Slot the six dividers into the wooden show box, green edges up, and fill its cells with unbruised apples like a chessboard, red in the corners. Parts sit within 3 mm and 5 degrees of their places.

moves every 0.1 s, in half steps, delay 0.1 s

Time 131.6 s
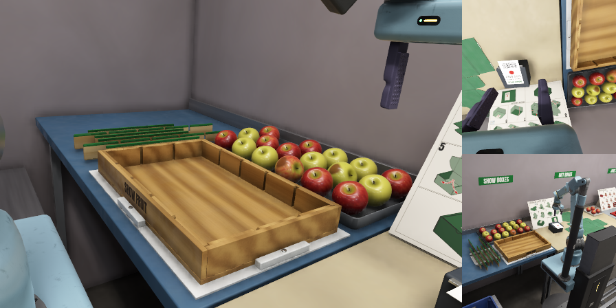C519 R538516332500600500441500580072e469427309

hold
B500505500
B500517500
B500529500
B500533501
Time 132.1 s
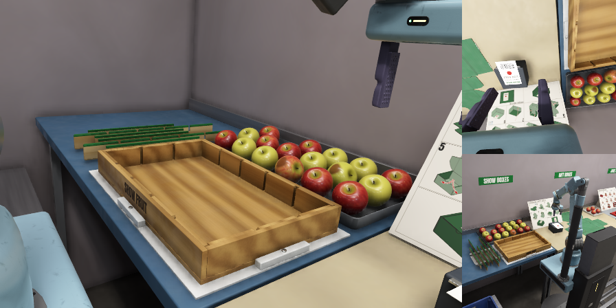C519 R536516334500600500441500580072e467427312

B501524501
hold
hold
hold
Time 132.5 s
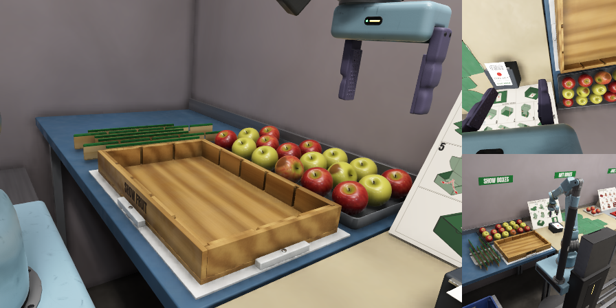C519 R531516343500600500440500580072e462427320

hold
hold
hold
hold
R492504512500500500460
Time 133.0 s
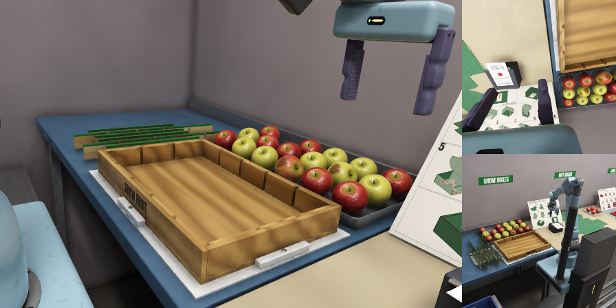C519 R531516343501600500440500580072e462427319

R482510530500500500460
R470518555500500500460
R459526573500500500460
R450530584500500500471
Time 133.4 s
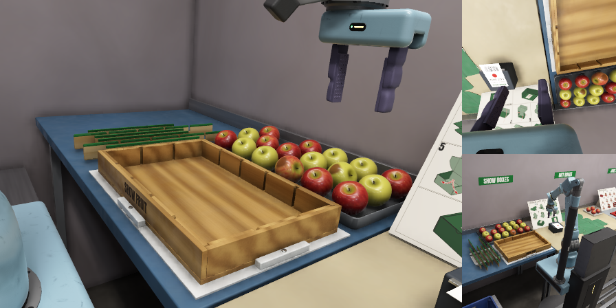C519 R527518349501600500440500580045e461427321

R448528589
R448530589
R450530590
R448530589
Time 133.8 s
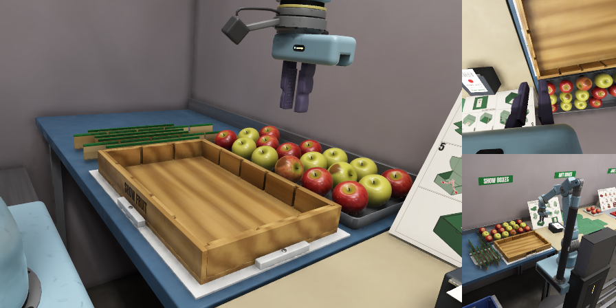C519 R517523366501600500440500580016e461428328

R448528589
R450530587
R451530589500502500500
R450530590
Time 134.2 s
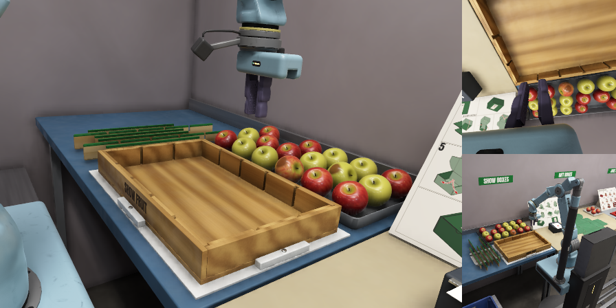C519 R505531387501600500440500580016e463431338

R450530587
R450530587
R448530589
R448530589
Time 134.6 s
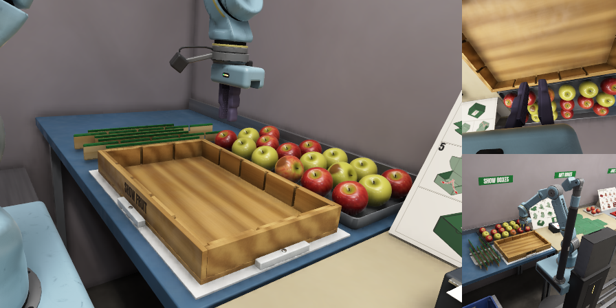C519 R494538407500600500441500581016e463436351

R450530587
R450530587
R450530590
R450530590
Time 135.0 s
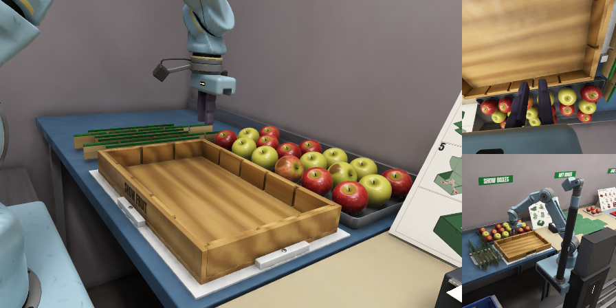C519 R482544426500600500441500581016e461444365

R450530590
R448530589
R448530589
R450532587
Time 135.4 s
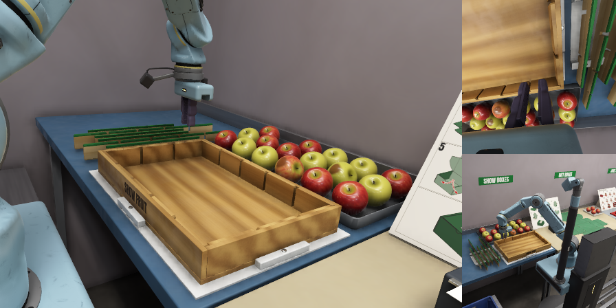C519 R471551446500600500441500581016e457454380

R451532586
R451534586
R454532580
R464524561
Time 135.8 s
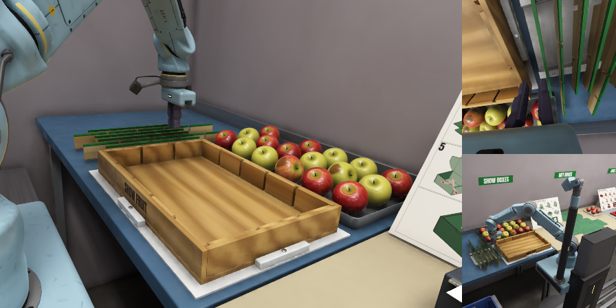C519 R460558465500600500441500581016e451469393

R477516537
R491506517
hold
hold
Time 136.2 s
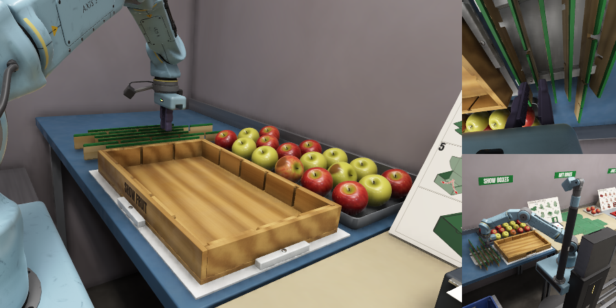C519 R454561474500600500441500581016e448479399

hold
hold
R500514497
R499530496
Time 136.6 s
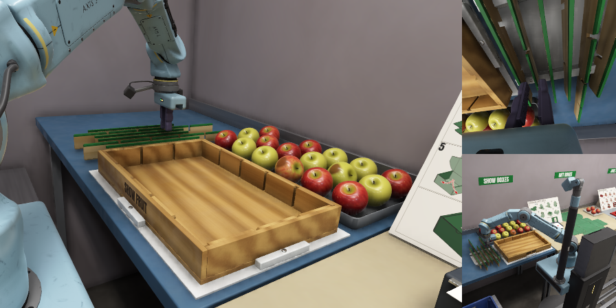C519 R455561474500600500441500581016e448479399

R499538496
R502534496501500501500
R503524494
R506516495
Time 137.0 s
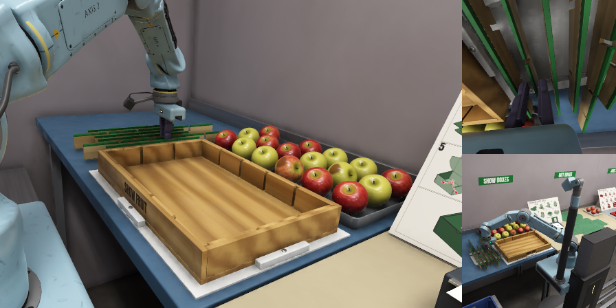C519 R455569473500600501441499581016e449481400

hold
hold
R499500499500500500484
hold
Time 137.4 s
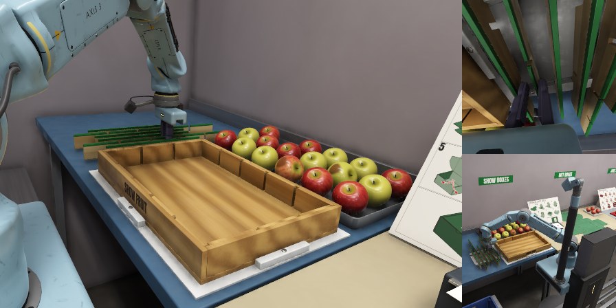C519 R455570473499600501441499581016e449481400

hold
hold
hold
hold
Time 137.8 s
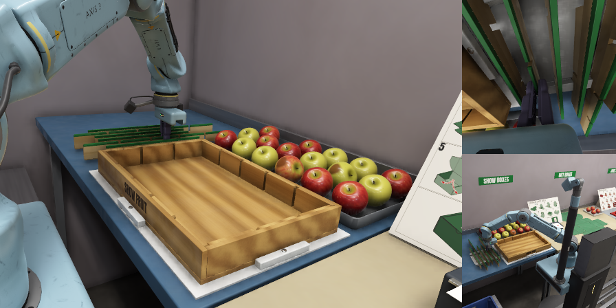C519 R455571473499600501441499581004e449481400

hold
hold
R500484500
R500464500
R502434496
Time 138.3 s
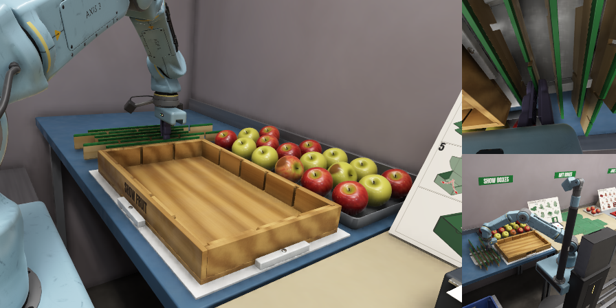C519 R455569473499600501441499581004e449481400

R505418487499498501500
R510428469499484501500
R513456455500470500500
R516480444500464500500
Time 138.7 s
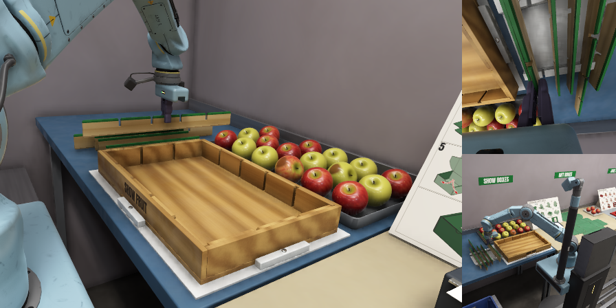C519 R456556471499600501440499580004e450471395

R518492440499462499500
R518498437497462500500
R518500437499462501500
R518500437500464500500
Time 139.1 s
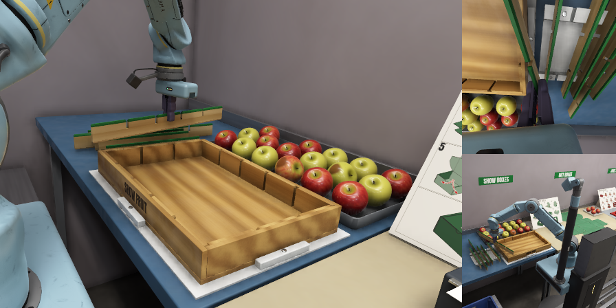C519 R460552456499600500418500557004e454460386

R518500437500464500500
R517498438500464500500e528470460
R518500437499464501500
R519498436499462501500
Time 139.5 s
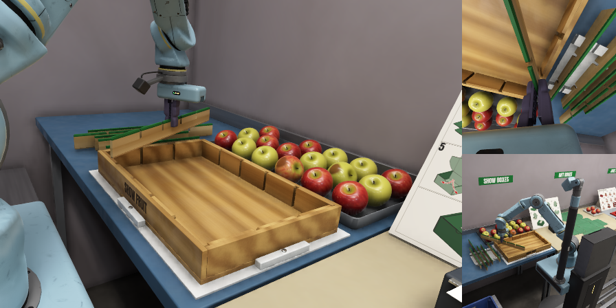C519 R464552443499600500405500532004e460453377

R518498437500462500500
R517500438499464499500
R517500438499464499500
R519500438500464500500
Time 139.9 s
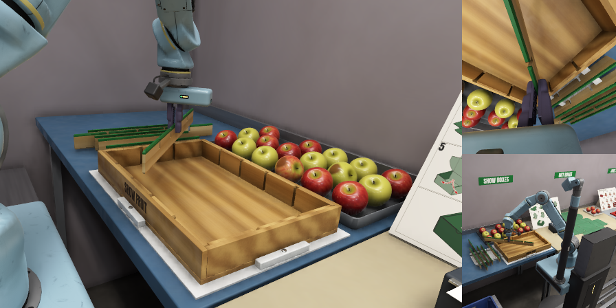C519 R468552429500600499400500504004e464447368

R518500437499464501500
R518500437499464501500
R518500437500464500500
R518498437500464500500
